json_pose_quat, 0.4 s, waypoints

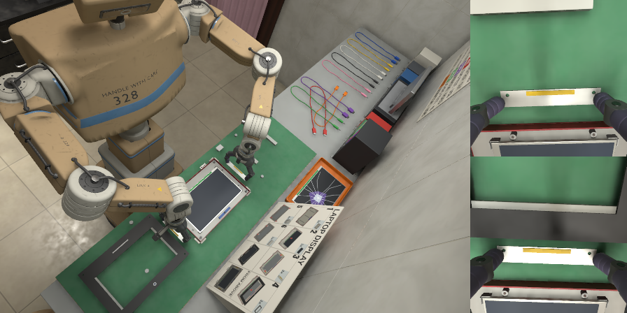R 431 -169 23, 0 0 -100, -100 0 0, 90, tips 0 -54 146, 0 53 146. L 431 171 23, 0 0 -100, 100 0 0, 89, tips 0 53 146, 0 -52 146. Base. Camera 600 -355 1012, -19 49 -85, 73 65 21
{"right": {"position": [0.431, -0.169, 0.023], "rotation": [0.000, 0.706, -0.708, -0.001], "gripper": 0.090, "thumb": [0.000, -0.054, 0.146], "index": [0.000, 0.053, 0.146]}, "left": {"position": [0.431, 0.171, 0.023], "rotation": [0.001, -0.707, -0.707, 0.002], "gripper": 0.089, "thumb": [0.000, 0.053, 0.146], "index": [0.000, -0.052, 0.146]}, "base": [0.000, 0.000, 0.000]}

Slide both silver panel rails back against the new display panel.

{"right": {"position": [0.431, -0.169, 0.021], "rotation": [-0.003, 0.706, -0.708, -0.002], "gripper": 0.069, "thumb": [0.000, -0.048, 0.146], "index": [0.000, 0.047, 0.146]}, "left": {"position": [0.429, 0.171, 0.019], "rotation": [-0.002, -0.707, -0.707, 0.000], "gripper": 0.071, "thumb": [0.000, 0.048, 0.146], "index": [0.000, -0.046, 0.146]}}
